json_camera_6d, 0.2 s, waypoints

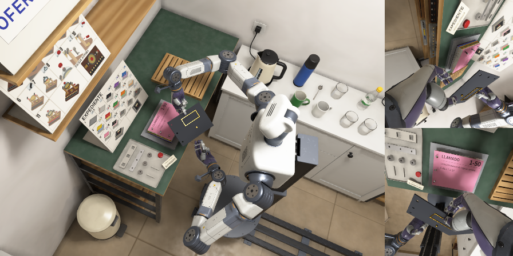R -42 -75 1694, 53 85 9, -33 11 94, 0, tips 15 41 123, 24 52 125, 6 53 124, -10 43 56, -22 42 51. L 36 77 1699, -23 -97 6, 33 -14 -93, 38, tips 15 -20 124, 24 -73 126, 6 -74 126, -10 -40 66, -21 -39 60. Camera 1703, 10 -45 -89
{"right": {"position": [-0.042, -0.075, 1.694], "rotation": [-0.783, 0.524, -0.335, -0.329, 0.107, 0.938], "gripper": 0.000, "thumb": [0.015, 0.041, 0.123], "index": [0.024, 0.052, 0.125], "middle": [0.006, 0.053, 0.124], "ring": [-0.010, 0.043, 0.056], "little": [-0.022, 0.042, 0.051]}, "left": {"position": [0.036, 0.077, 1.699], "rotation": [-0.913, 0.200, -0.355, 0.333, -0.136, -0.933], "gripper": 0.038, "thumb": [0.015, -0.020, 0.124], "index": [0.024, -0.073, 0.126], "middle": [0.006, -0.074, 0.126], "ring": [-0.010, -0.040, 0.066], "little": [-0.021, -0.039, 0.060]}}

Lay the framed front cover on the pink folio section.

{"right": {"position": [-0.042, -0.073, 1.695], "rotation": [-0.786, 0.518, -0.339, -0.331, 0.110, 0.937], "gripper": 0.000, "thumb": [0.021, 0.080, 0.099], "index": [0.018, 0.030, 0.113], "middle": [0.004, 0.035, 0.113], "ring": [-0.010, 0.043, 0.056], "little": [-0.021, 0.041, 0.052]}, "left": {"position": [0.037, 0.077, 1.700], "rotation": [-0.913, 0.199, -0.355, 0.333, -0.137, -0.933], "gripper": 0.039, "thumb": [0.015, -0.020, 0.124], "index": [0.024, -0.074, 0.126], "middle": [0.006, -0.075, 0.126], "ring": [-0.010, -0.041, 0.065], "little": [-0.021, -0.039, 0.059]}}
